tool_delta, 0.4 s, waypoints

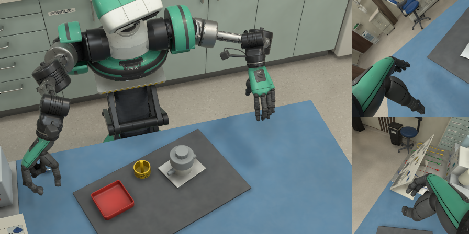R -353 1103 756, 31 87 -37, -93 18 -33, 33, tips 15 23 125, 24 70 125, 6 71 125, -10 40 66, -21 39 60. L 246 1226 1162, 0 100 0, -24 0 97, 96, tips 15 12 123, 21 -106 124, 4 -106 125, -12 -107 122, -28 -104 102. Base. Camera 2294, -1 74 67, 100 1 0

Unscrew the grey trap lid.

R455478507513486464501t500501501i500500500m500500500r500500501l500500500 L545486501500500549500 B500500500
